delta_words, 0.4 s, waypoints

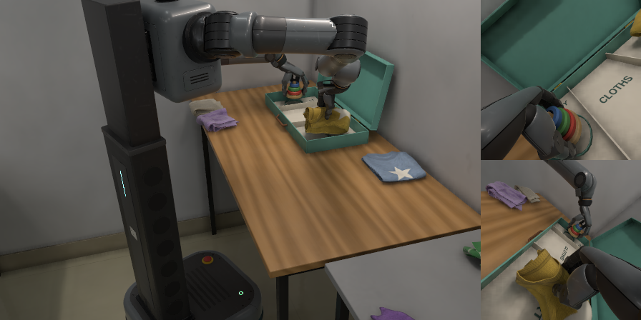R 270 637 1455, 1 100 0, -24 0 97, 9, tips 19 38 121, 25 65 125, 6 62 125, -14 58 122. L 192 666 1769, 0 100 0, -99 0 -17, 58, tips 17 -6 124, 27 -82 124, 6 -81 124, -14 -43 56. Base. Camera 725, -3 48 88, 100 5 0

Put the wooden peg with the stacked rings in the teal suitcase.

R right 1 down 30 tipaway 0 close 9t503529486i498476491m500487494r500498499 L down 20 tipaway 0 close 15t502480498i499510499m500510498r500500500
